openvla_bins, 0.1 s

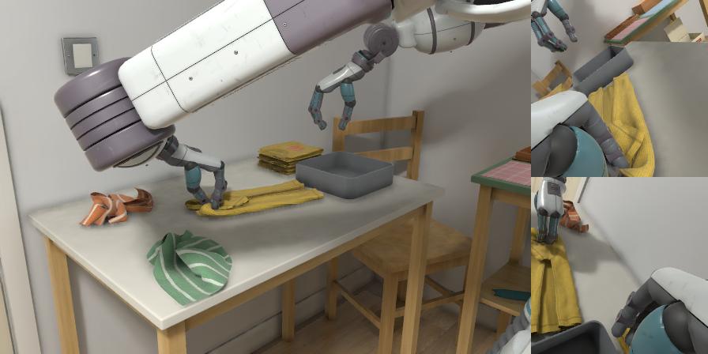R 186 -150 1339, 0 95 31, -98 -6 19, 32, tips 21 32 153, 30 84 155, 6 84 155. L -133 64 1165, 12 91 39, -82 32 -47, 0, tips 14 -55 150, 26 -68 154, 5 -69 154. Camera 439, 0 -95 -30

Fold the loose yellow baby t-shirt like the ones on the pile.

128 128 128 128 128 128 70 128 128 128 128 128 128 128 128 128 127 126 126 129 130 126 0 128 128 128 128 128 128 128 128 128
